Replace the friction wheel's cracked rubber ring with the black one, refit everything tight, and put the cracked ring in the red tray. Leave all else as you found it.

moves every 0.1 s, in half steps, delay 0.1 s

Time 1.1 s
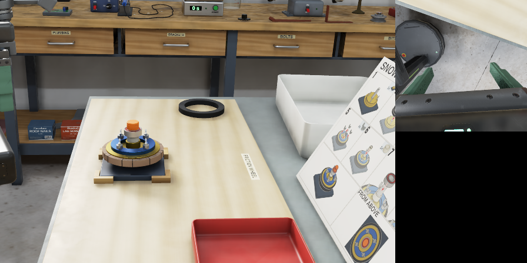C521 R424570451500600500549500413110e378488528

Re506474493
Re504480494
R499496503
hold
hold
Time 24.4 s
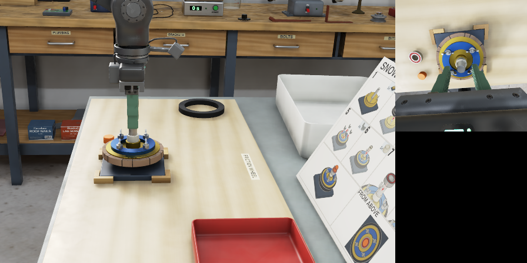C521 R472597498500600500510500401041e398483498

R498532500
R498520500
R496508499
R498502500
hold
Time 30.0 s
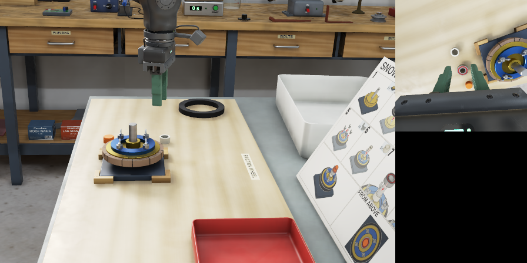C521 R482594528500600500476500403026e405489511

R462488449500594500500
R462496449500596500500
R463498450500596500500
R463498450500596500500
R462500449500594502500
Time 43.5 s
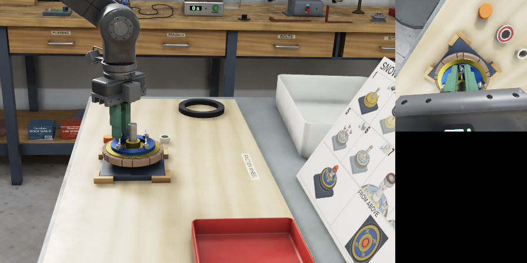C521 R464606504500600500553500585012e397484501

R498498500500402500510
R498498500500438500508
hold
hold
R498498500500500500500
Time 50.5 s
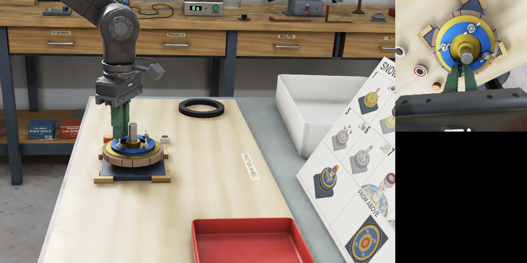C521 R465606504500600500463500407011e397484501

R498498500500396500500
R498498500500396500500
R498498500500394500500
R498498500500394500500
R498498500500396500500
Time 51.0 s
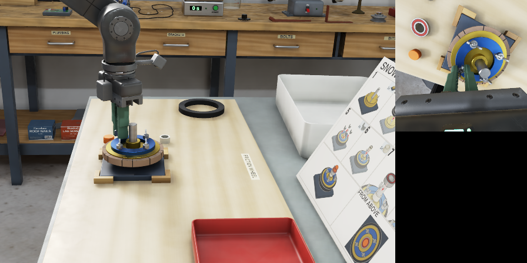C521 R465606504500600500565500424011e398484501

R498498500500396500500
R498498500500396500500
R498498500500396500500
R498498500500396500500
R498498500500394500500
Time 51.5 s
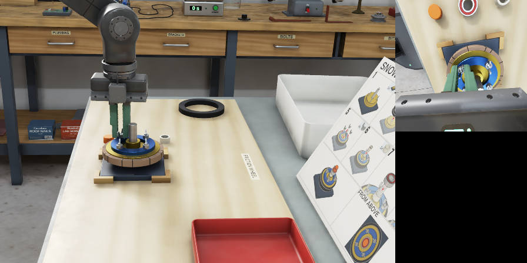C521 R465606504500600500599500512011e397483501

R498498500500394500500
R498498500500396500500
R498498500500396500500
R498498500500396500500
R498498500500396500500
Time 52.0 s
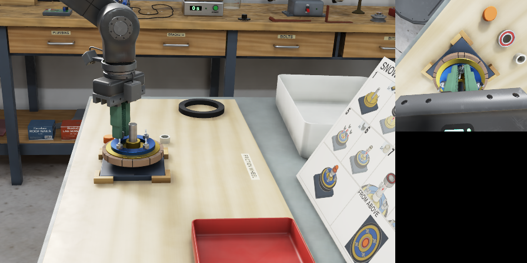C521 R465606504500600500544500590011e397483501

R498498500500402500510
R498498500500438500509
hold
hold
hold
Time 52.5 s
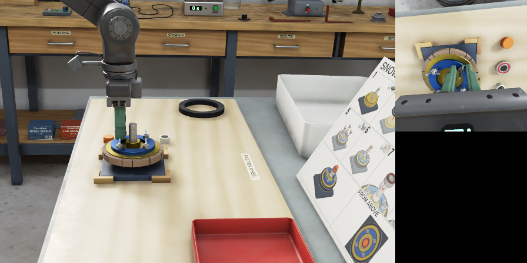C521 R465606504500600500489500599017e397483501

R498498500
R498494500
R498478500500508500500
R498464500500520500500
R498474500500552500500
R498490500500582500500
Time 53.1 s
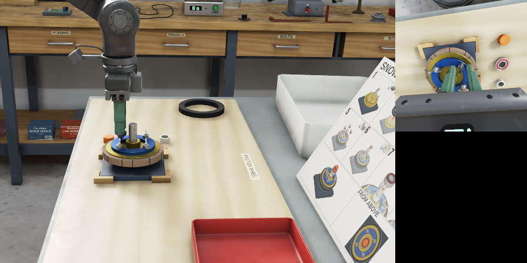C521 R464602504500600500496500600020e394482500

R500498500500596500500
R500500500500600500500
R498500500500600500500
R498498500500600500500
R498498500500600500500
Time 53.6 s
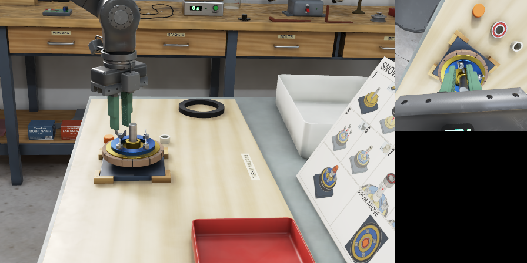C521 R465601504500600500574500567020e394482500

R498500498500600500500
R498500498500598500500
R498498500500598500500
R498498500500600500500
R498498500500600500500
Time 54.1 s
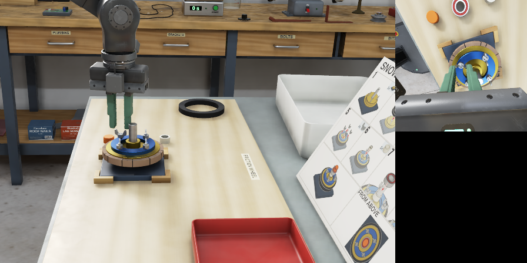C521 R465601503500600500598500480020e394482500

R498500500500600500500
R498500500500600500500
R498498500500598500500
R498498500500598500500
R498498500500600500500
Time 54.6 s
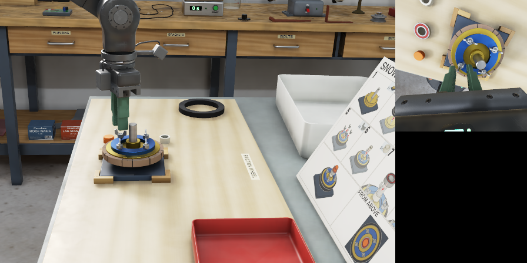C521 R464601503500600500550500413020e394482500

R498500500500600500500
R500500500500600500500
R498498500500592500500
R498498500500558500500
hold
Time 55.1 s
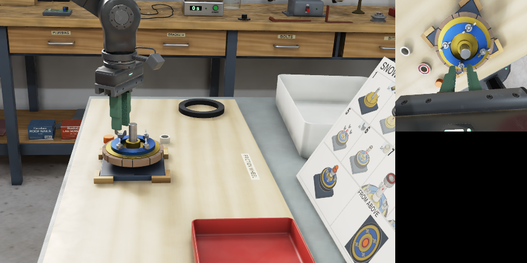C521 R465601504500600500460500409020e394482500

hold
hold
R498514500500504498500
R498528500500508498500
R498526500
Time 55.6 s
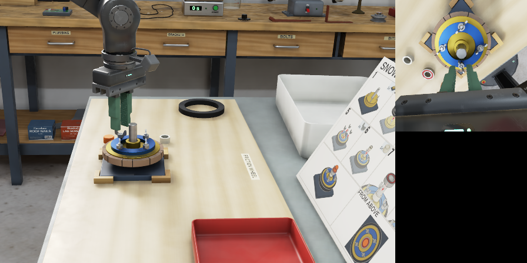C521 R464602504500600500444500417020e395482500

R500516500500502500500
hold
hold
R496498497500500500480
hold
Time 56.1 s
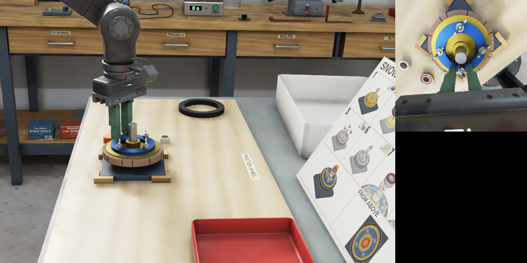C521 R465606504500600500442500419020e397484501

R498500500
hold
hold
hold
R498498500500492500500
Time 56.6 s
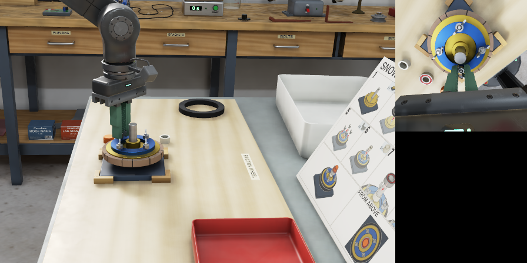C521 R465606504500600500442500419011e397483501

R498498500500456500500
R498498500500418500500
R498498500500402500500
R498498500500398500500
R498498500500398500500
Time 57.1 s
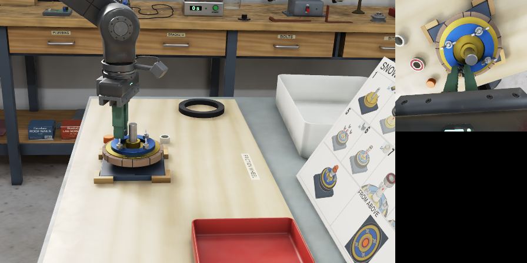C521 R465606504500600500489500401011e397483501

R498498500500398500500
R498498500500398500500
R498498500500398500500
R498498500500398500500
R498498500500398500500
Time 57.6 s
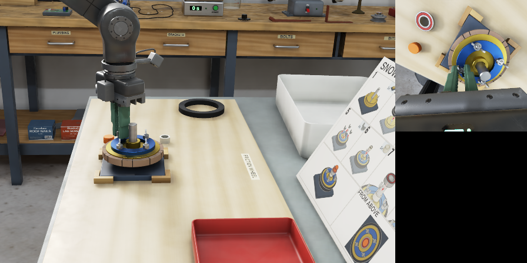C521 R465606504500600500575500434011e397483501

R498498500500398500500
R498498500500396500500
R498498500500396500500
R498498500500398500500
R498498500500398500500
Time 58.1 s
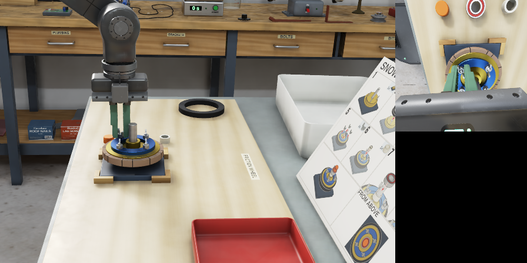C521 R465606504500600500599500516011e397483501

R498498500500398500500
R498498500500398500500
R498498500500398500500
R498498500500398500500
R498498500500404500510
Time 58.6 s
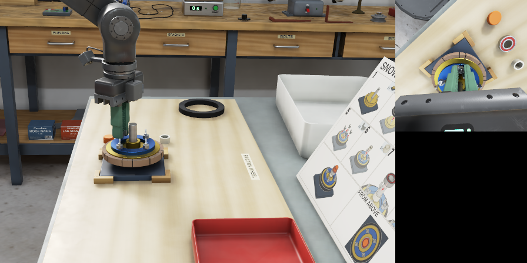C521 R464606504500600500534500594011e397483501

R498498500500440500509
R498498500500478500500
hold
hold
hold
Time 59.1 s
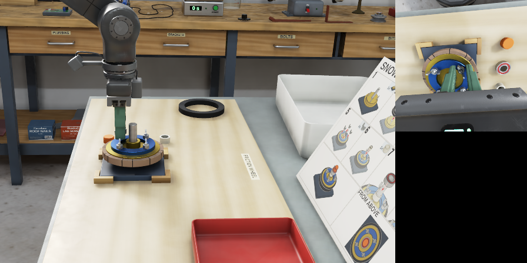C521 R464606504500600500488500599021e397483501

R500496500500502500500
R498478498500508500500
R498464498500522500500
R498472500500554498500
R498490500500586500500
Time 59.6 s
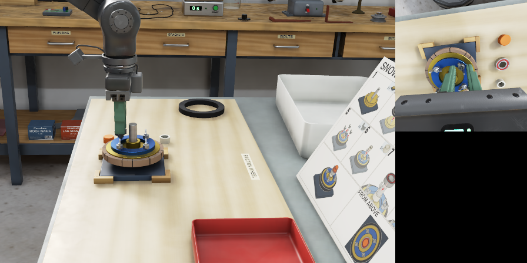C521 R465602503500600500496500600020e395482500

R498498500500600500500
R500500500500602500500
R498500500500604500500
R498500500500604500500
R498498500500602500500
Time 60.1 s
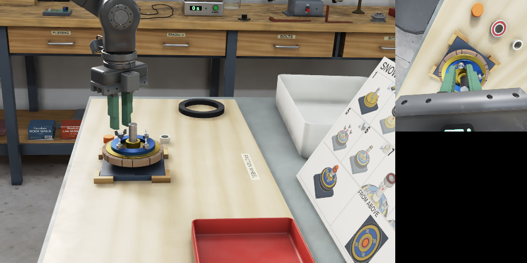C521 R465601503500600500576500565020e394482500

R498498500500602500500
R498498500500604500500
R498500500500604500500
R498500500500604500500
R498498500500602500500
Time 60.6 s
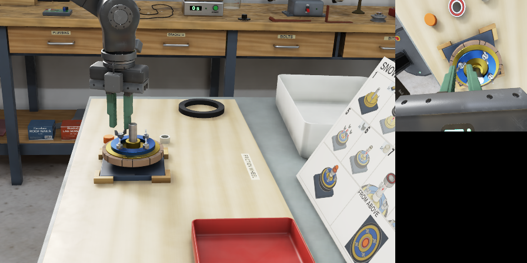C521 R464601503500600500596500473020e394482500

R500498500500602500500
R500498500500604500500
R498500500500604500500
R498500500500602500500
R498498500500602500500
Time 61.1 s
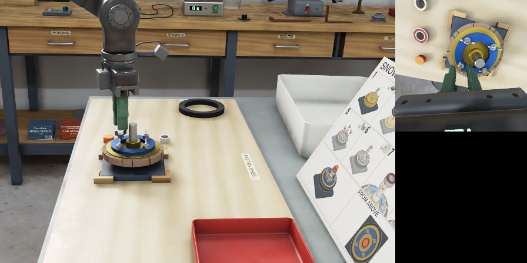C521 R465601504500600500532500405020e394482500

R498498500500604500500
R498498500500604500500
R498500500500604500500
R498500500500602498500
R498498500500602498500
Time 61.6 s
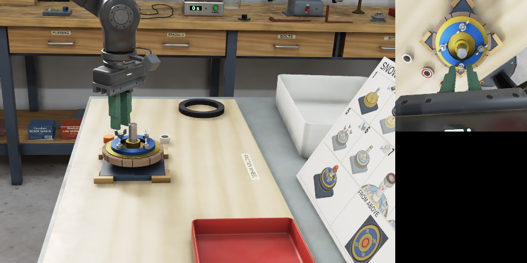C521 R465601504500600500439500421020e394482500

R498498500500604500500
R500498500500604500500
R500500500500602500500
R498500500500602500500
R496498497500604498500
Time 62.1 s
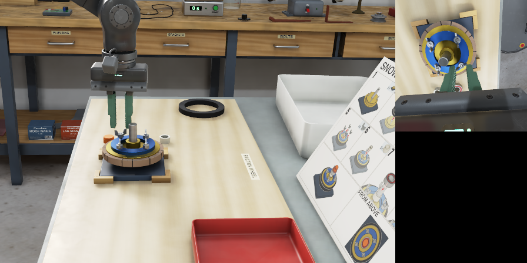C521 R465601504500600500400500496020e394482500

R498498498500604498500
R498498500500604500500
R498500500500596500500
R498500500500560500500
hold
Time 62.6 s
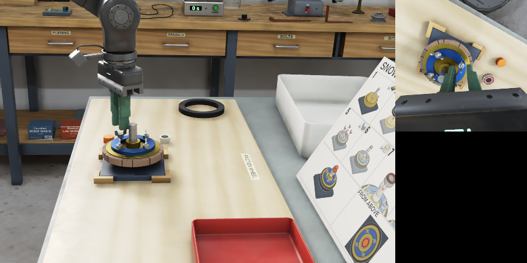C521 R465601503500600500448500585020e394482500

hold
hold
R498514500
R498526500
R498524500
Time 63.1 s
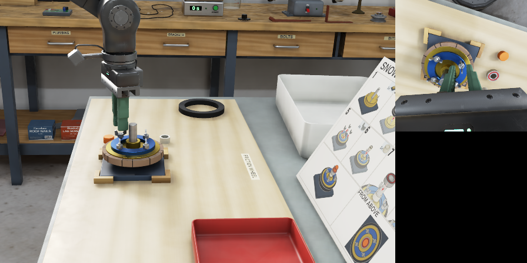C521 R464602503500600500455500589020e395482500

R498514500
R498506500
hold
R498500500500500500480
R498498500
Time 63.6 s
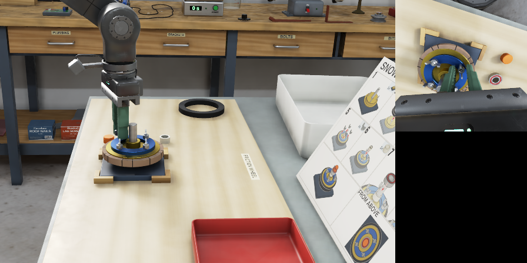C521 R465606504500600500455500589020e397483501

hold
hold
hold
hold
R498498500500478498500
R498498500500436498500
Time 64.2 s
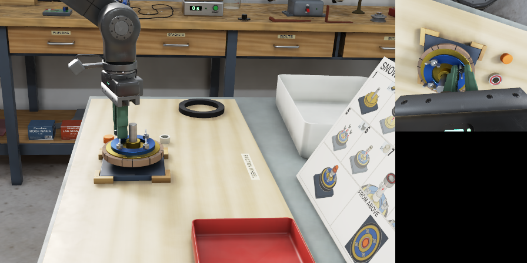C521 R465606504500600500455500589012e397483501

R498498500500406500500
R498498500500396500500
R498498500500394500500
R498498500500394500500
R498498500500396500500
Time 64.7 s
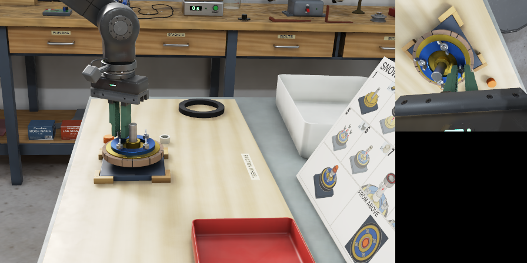C521 R465606504500600500408500538012e397483501

R498496500500396500500
R498496500500396500500
R498496500500396500500
R498496500500396500500
R498496500500394500500
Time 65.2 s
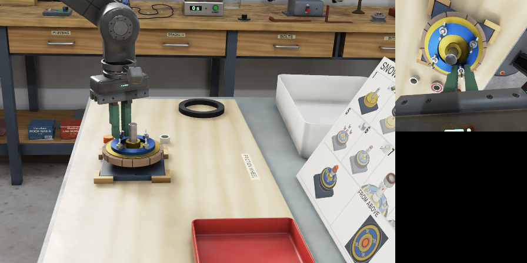C521 R465606504500600500417500444012e397483501

R498496500500394500500
R498496500500396500500
R498496500500396500500
R498496500500396500500
R498496500500396500500
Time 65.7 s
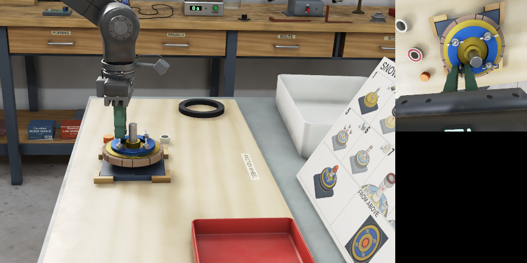C521 R465606504500600500502500400012e397483501

R498496500500394500500
R498496500500394500500
R498496500500396500500
R498496500500396500500
R498496500500396500500
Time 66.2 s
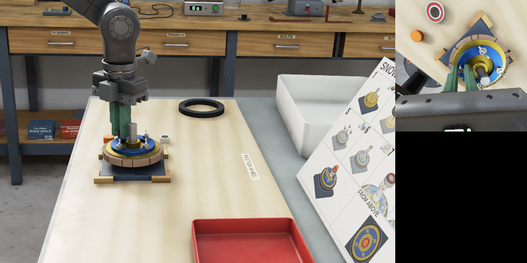C521 R465606504500600500589500455012e397483501

R498494500500396500500
R498494500500394500500
R498494500500418500500
R498498500500462500500
hold
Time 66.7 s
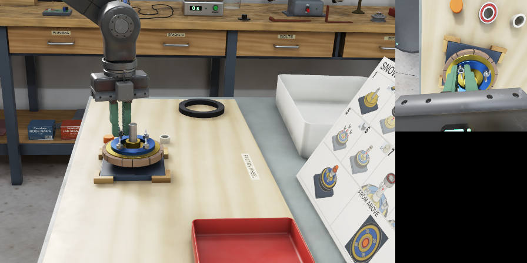C521 R465605504500600500592500540012e397483501

hold
hold
R498486500
R498472500
R496452497
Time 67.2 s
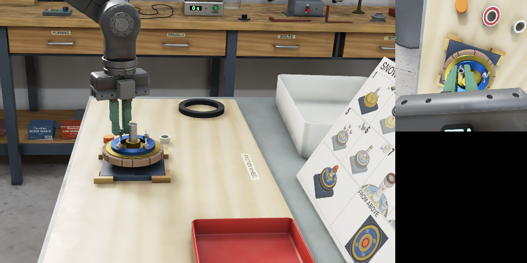C521 R465603504500600500588500547012e396483501

R496440491500506500500
R489448465500536500500
R483466435500568500500
R480482418500584500500
R479494412500590500500
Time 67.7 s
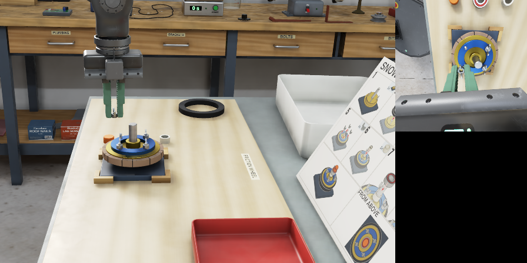C521 R462591494500600500599500515012e388479496

R479500412500592500500
R479502414498592502500
R477512414498590502500
R480528418498586500500
R486556440500564500500
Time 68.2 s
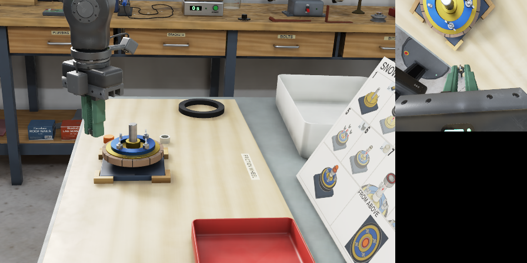C521 R457593472500600500580500441012e385478488

R491580465500538500500
R495592485498518500500
R497590495
R498570502
R498548502
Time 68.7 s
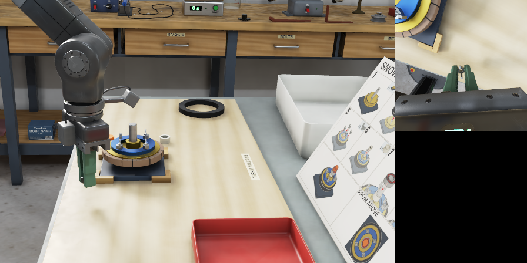C521 R455615463500600500556500417012e400484484

R498524502
R498510500
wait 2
R500500502500500500510
R500500502500500500508
hold
